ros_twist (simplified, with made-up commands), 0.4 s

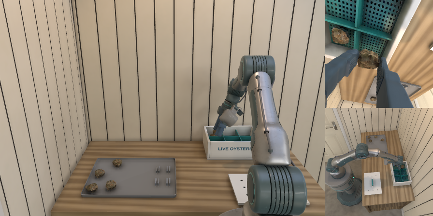R 646 259 138, -13 28 -95, -94 -34 2, 44. Base. Camera -646 42 755, 87 35 -35, 37 -93 -2

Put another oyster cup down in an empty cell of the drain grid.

twist: {linear: {x: 0.000, y: 0.002, z: -0.044}, angular: {x: 0.00, y: 0.00, z: 0.00}}
gripper: {position: 0.034}
cmd_vel: {linear: {x: 0.000, y: 0.000}, angular: {z: 0.000}}
